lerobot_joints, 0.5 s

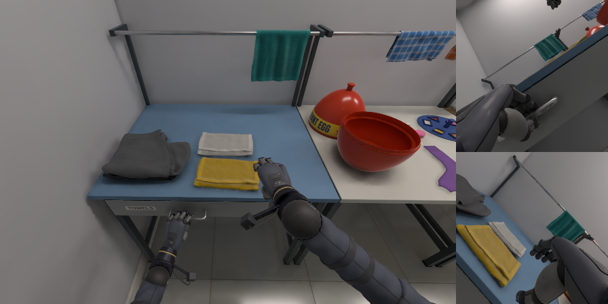R joints 19 30 -42 130 -10 -70 39, 522 -103 920, 53 0 -85, 82 24 51, 70, tips 15 4 124, 21 89 125, 4 90 125, -12 90 122, -28 91 109. L joints -9 3 -6 76 -14 29 15, 528 149 690, 82 -20 -53, -52 12 -85, 0, tips 17 -42 122, 25 -56 125, 5 -51 123, -12 -52 122, -28 -54 109. Torso joints 674. Base. Head 0 42. Camera 138 1 1392, 74 0 -67, 0 -100 0
{"right_j1.pos": 19.1, "right_j2.pos": 30.1, "right_j3.pos": -41.6, "right_j4.pos": 129.9, "right_j5.pos": -9.9, "right_j6.pos": -69.7, "right_j7.pos": 38.8, "right_grip.pos": 73, "right_thumb_x.pos": 15.2, "right_thumb_y.pos": 4.1, "right_thumb_z.pos": 124.4, "right_index_x.pos": 21.1, "right_index_y.pos": 89.0, "right_index_z.pos": 125.4, "right_middle_x.pos": 4.4, "right_middle_y.pos": 89.6, "right_middle_z.pos": 125.3, "right_ring_x.pos": -12.1, "right_ring_y.pos": 89.7, "right_ring_z.pos": 121.8, "right_little_x.pos": -27.8, "right_little_y.pos": 91.3, "right_little_z.pos": 108.5, "left_j1.pos": -8.9, "left_j2.pos": 3.3, "left_j3.pos": -6.2, "left_j4.pos": 76.3, "left_j5.pos": -14.0, "left_j6.pos": 29.2, "left_j7.pos": 15.5, "left_grip.pos": 0, "left_thumb_x.pos": 17.0, "left_thumb_y.pos": -42.0, "left_thumb_z.pos": 122.2, "left_index_x.pos": 24.9, "left_index_y.pos": -55.8, "left_index_z.pos": 125.2, "left_middle_x.pos": 4.6, "left_middle_y.pos": -51.0, "left_middle_z.pos": 122.9, "left_ring_x.pos": -12.4, "left_ring_y.pos": -52.2, "left_ring_z.pos": 121.7, "left_little_x.pos": -27.7, "left_little_y.pos": -54.2, "left_little_z.pos": 109.3, "t1.pos": 673.8, "forward.pos": 0.0, "left.pos": 0.0, "turn_left.pos": 0.0, "pan.pos": 0.0, "tilt.pos": 42.1}

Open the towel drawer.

{"right_j1.pos": 18.8, "right_j2.pos": 30.3, "right_j3.pos": -41.6, "right_j4.pos": 130.4, "right_j5.pos": -10.2, "right_j6.pos": -69.9, "right_j7.pos": 38.9, "right_grip.pos": 73, "right_thumb_x.pos": 15.5, "right_thumb_y.pos": 4.4, "right_thumb_z.pos": 124.3, "right_index_x.pos": 21.1, "right_index_y.pos": 89.2, "right_index_z.pos": 125.4, "right_middle_x.pos": 4.5, "right_middle_y.pos": 89.7, "right_middle_z.pos": 125.3, "right_ring_x.pos": -12.0, "right_ring_y.pos": 89.9, "right_ring_z.pos": 121.8, "right_little_x.pos": -27.4, "right_little_y.pos": 91.2, "right_little_z.pos": 109.3, "left_j1.pos": -18.3, "left_j2.pos": 3.6, "left_j3.pos": -5.9, "left_j4.pos": 84.0, "left_j5.pos": -14.0, "left_j6.pos": 30.8, "left_j7.pos": 14.3, "left_grip.pos": 0, "left_thumb_x.pos": 19.1, "left_thumb_y.pos": -68.1, "left_thumb_z.pos": 108.6, "left_index_x.pos": 19.7, "left_index_y.pos": -38.8, "left_index_z.pos": 117.1, "left_middle_x.pos": 4.7, "left_middle_y.pos": -48.9, "left_middle_z.pos": 121.7, "left_ring_x.pos": -12.4, "left_ring_y.pos": -52.5, "left_ring_z.pos": 121.7, "left_little_x.pos": -27.0, "left_little_y.pos": -52.5, "left_little_z.pos": 109.1, "t1.pos": 674.2, "forward.pos": -0.3, "left.pos": 0.0, "turn_left.pos": 0.0, "pan.pos": 0.0, "tilt.pos": 42.0}
